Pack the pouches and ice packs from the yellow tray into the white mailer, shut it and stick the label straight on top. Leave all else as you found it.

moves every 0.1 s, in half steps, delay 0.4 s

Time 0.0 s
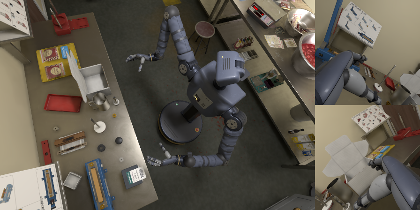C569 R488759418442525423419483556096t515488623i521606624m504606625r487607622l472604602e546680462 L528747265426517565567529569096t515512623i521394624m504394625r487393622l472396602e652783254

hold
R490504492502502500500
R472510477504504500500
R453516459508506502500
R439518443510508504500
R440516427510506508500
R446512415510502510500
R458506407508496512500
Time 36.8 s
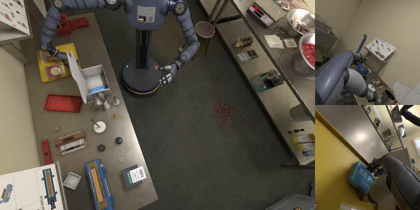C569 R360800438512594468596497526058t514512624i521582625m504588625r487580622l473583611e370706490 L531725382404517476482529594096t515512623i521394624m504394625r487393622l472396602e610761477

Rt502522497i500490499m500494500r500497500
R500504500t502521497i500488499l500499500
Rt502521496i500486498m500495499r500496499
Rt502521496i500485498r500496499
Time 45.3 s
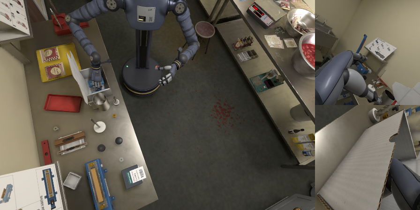C569 R415800402461592503532517407096t511495622i522624611m504622611r488626607l469625583e378734486 L531725382404517476482529594096t515512623i521394624m504394625r487393622l472396602e610761477

R500412500m501530478r501489510
R500404500i497525475m501530477r501488510
R502406500i497525474m500531476
R502422500i497526474m500531477
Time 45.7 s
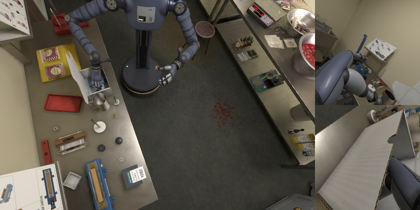C569 R415793402461592504533517407096t517494623i521625610m505625610r486645593l469625583e377730485 L531725382404517476482529594096t515512623i521394624m504394625r487393622l472396602e610761477

R500442500i497526473m499530477r500499501
R500458500i497526473
R502468500
R502480500t506448456m498530477
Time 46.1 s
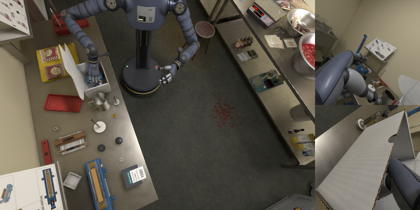C569 R415774402461592503533517407096t520494623i522625610m505625610r487632604l469625583e374723484 L531725382404517476482529594096t515512623i521394624m504394625r487393622l472396602e610761477

Ri497526473
hold
Ri497526473m498530477
hold
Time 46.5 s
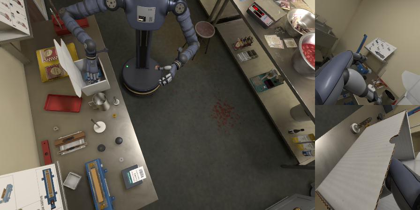C569 R415766402461592504533517407096t520495623i521626610m505625610r487631604l469625583e374721484 L531725382404517476482529594096t515512623i521394624m504394625r487393622l472396602e610761477

Rm498530477e504512502
Re510534506
Rm497530477e516552508
Re522560506
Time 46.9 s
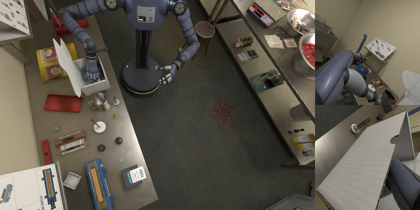C569 R415766402461592504533517407096t520495623i521626610m505625610r487631604l469625583e374721483 L531725382404517476482529594096t515512623i521394624m504394625r487393622l472396602e610761477

Re528564505
R502496500e534568503
Re540570503
Re532552501
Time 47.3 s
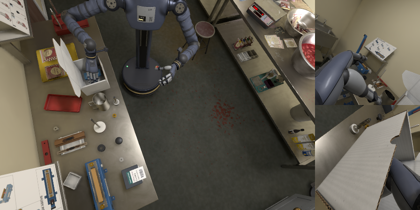C569 R415766402462592504533517407096t520495623i520626610m504625610r487631604l469625583e377731484 L531725382404517476482529594096t515512623i521394624m504394625r487393622l472396602e610761477

hold
R500498500
hold
Rt506448457i499526473
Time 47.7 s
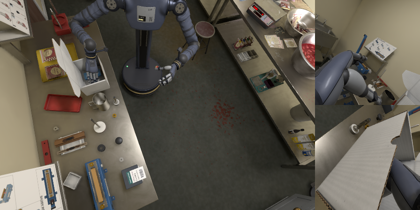C569 R415766402462592504533517407096t519495623i520626610m504625610r487631604l469625583e385744485 L531725382404517476482529594096t515512623i521394624m504394625r487393622l472396602e610760477

R500496502
R496486514496498496500
R489470530492496490500t504452465i499520483m498523485r500498502l501499502
R479452546486494486500t498471486i501499503m500501504r500489509l503492509e475482569
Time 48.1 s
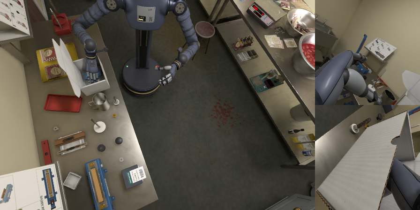C569 R415766402461592504533517407096t519495623i520626610m504625610r487631604l469625583e385744485 L531725382404517476482529594096t515512623i521394624m504394625r487393622l472396602e610761477

R473440559484492484500t496475490i501493507m500494508r500487510l503490511e486496588
R467434567482492482500t495478491i501496504m500494507r500494504l501495505e508520592
R461432571482490480500t496487493i500499501r500496503l500497503e528540589
R452436573482490482500t498498499
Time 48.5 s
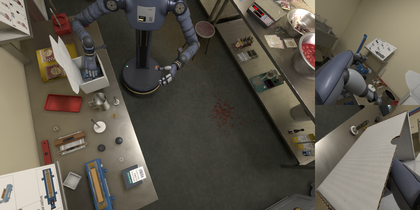C569 R413761407467594498536510407096t520493623i520624612m504624612r487628607l470623587e381742493 L531725381404517476482529594096t515512623i521394624m504394625r487393622l472396602e610761477

R445438571482492484500t499503501
R439446567484492484500i500498501m500499500
R431452563486492484500t500506503i500496502m500497501
R421462556488494486500t500510504i500493503m500496501
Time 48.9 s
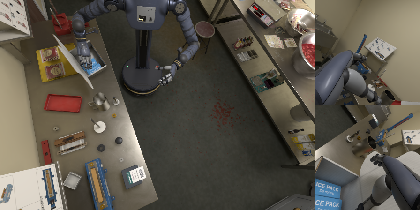C569 R406746421481596482543491410096t515474615i521618617m504618619r487619614l472615595e387749512 L531725382404517476482529594096t515512623i521394624m504394625r487393622l472396602e610760477

R411474546488494490500t500500501i500501500m500501500
R405494530
R402514514498500500500l500501499
R404530496504504504500
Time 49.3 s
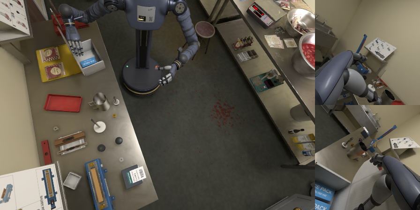C569 R392736434493595469546476415096t515480618i521614619m504615619r488618615l472615595e393754519 L531725382404517476482529594096t515512623i521394624m504394625r487393622l472396602e610760477

R408542484506506508500
R412552478508506508500l499501499
R416558476510506506500t498500500l499500500
R423564474510506504500
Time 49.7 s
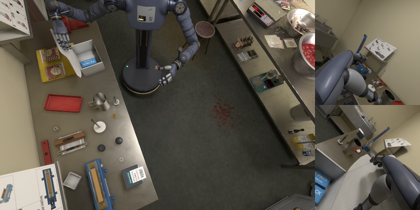C569 R372737439494594466547473416096t515477617i521617618m504618619r488618615l472615594e392753519 L531725382404517476482529594096t515512623i521394624m504394625r487393622l472396602e610760477

R427566472510506504500
R431570471512506502500t499500499l500501499
R435574471512506500500t500500499
R439578469512504496500
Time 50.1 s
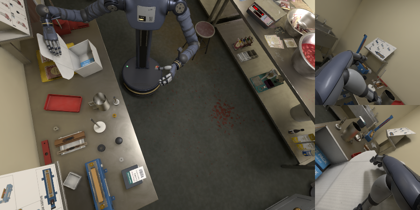C569 R354749434489596473544480412096t515477617i521617618m504618619r488618615l472614596e389750516 L531725382404517476482529594096t515512623i521394624m504394625r487393622l472396602e610760477

R443580467514504494500
R449580467514506494500
R457578467514506494500
R498504498500500500500
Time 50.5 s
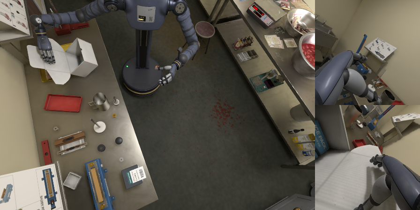C569 R339765429489598482541488409096t515477616i521617618m504618619r488618615l472613596e384745510 L531725382404517476482529594096t515512623i521394624m504394625r487393622l472396602e610761477

hold
hold
hold
hold
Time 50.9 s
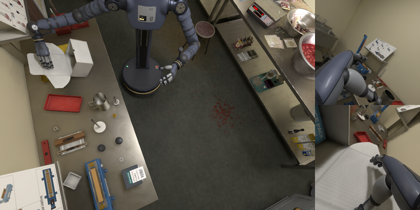C569 R335772426491599487539492408096t515477616i521617618m504618619r487618615l472613596e382743505 L532725382404517476482529594096t515512623i521394624m504394625r487393622l472396602e610760477

R502494502 L496500498
R508484506
R516476508 L498500500
R522470508
R526466511
R528466513
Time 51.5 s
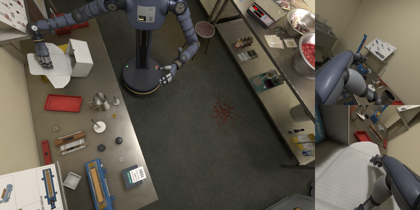C569 R335771426491599487539492408096t515477616i521617618m504618619r487618615l472613596e382743506 L531725382404517476482529594096t515512623i521394624m504394625r487393622l472396602e610761477

R528470511
R526472511
R522478510
R518484508
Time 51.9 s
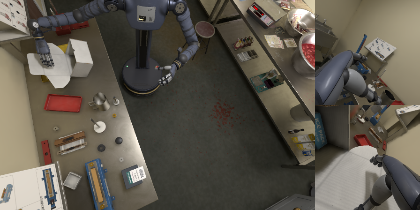C569 R340765428491599487539492408096t515477616i521617618m504618619r487618615l472613596e383744509 L531725382404517476482529594096t515512623i521394624m504394625r487393622l472396602e610761477

R516486506
R514488504
R508494504
hold
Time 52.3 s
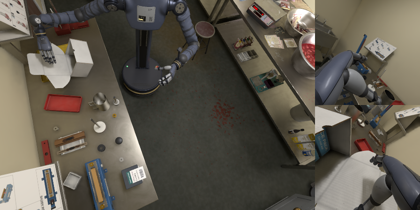C569 R345760431491599487539492408096t515477616i521617618m504618619r487618615l472613596e384745512 L531725382404517476482529594096t515512623i521394624m504394625r487393622l472396602e610761477

hold
hold
hold
R502498498
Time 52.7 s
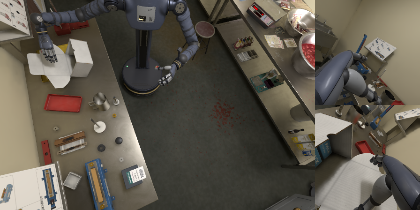C569 R347758431491599487539492408096t515477616i521617618m504618619r487618615l472613596e384745512 L531725382404517476482529594096t515512623i521394624m504394625r487393622l472396602e610761477

hold
R500498498
R500500498
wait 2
R514500488506500488500t500502502i500495503m500495503r500496503l500496503
